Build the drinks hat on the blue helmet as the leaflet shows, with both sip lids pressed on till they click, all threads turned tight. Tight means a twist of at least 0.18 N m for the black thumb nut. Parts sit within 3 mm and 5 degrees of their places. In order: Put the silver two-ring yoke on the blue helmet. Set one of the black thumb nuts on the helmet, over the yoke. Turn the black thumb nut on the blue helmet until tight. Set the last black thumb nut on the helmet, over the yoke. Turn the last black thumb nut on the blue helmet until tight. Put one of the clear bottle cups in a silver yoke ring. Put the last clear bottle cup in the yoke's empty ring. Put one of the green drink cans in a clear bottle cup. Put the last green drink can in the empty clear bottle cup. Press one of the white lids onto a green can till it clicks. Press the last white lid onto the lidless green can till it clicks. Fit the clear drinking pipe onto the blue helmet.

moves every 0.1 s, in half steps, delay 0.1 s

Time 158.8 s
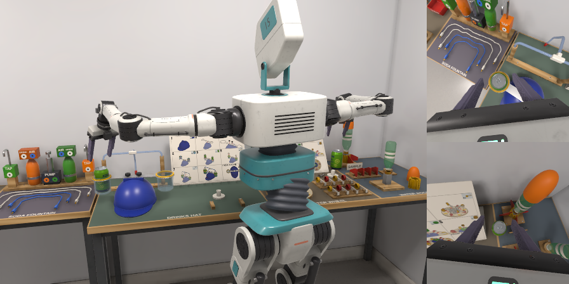C515 R677622738505585552599501488078e684561628 L364617629469590530569500572084e424565545

R506558501
R503548501
R500528500
hold
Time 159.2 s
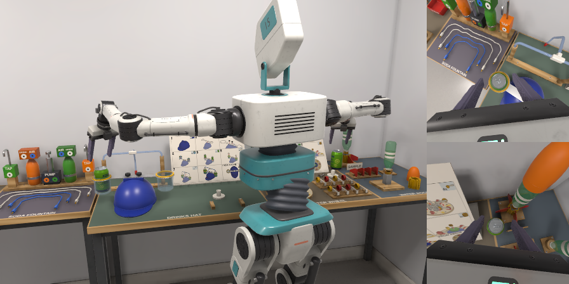C515 R680634738507586550599500486078e683563630 L364617629469590530569500572084e424565545

hold
hold
hold
R497520499500492500500
R493542497500484500500
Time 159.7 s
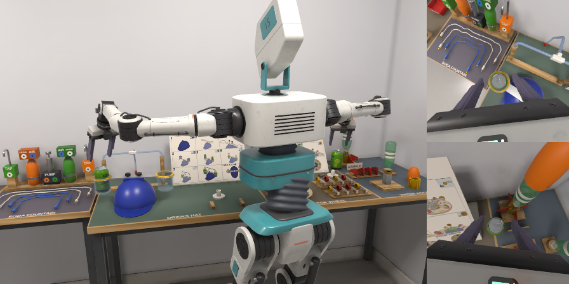C515 R680636738508586551599500486078e683564630 L364617629469590530569500572084e424565545

R493558497501486502500
R499558498
R500548500
R500532500
